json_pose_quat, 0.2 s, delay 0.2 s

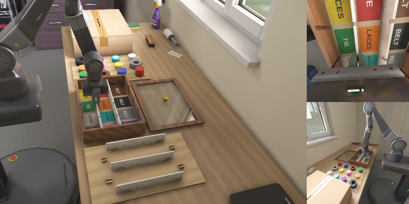R 404 -66 44, 0 0 -100, 100 -2 0, 5. Base. Camera 290 -1059 853, 29 73 -62, 95 -31 8
{"arm": {"position": [0.404, -0.066, 0.044], "rotation": [0.001, 0.713, 0.701, 0.001], "gripper": 0.005}, "base": [0.000, 0.000, 0.000]}

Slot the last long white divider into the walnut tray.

{"arm": {"position": [0.404, -0.065, 0.044], "gripper": 0.030}}
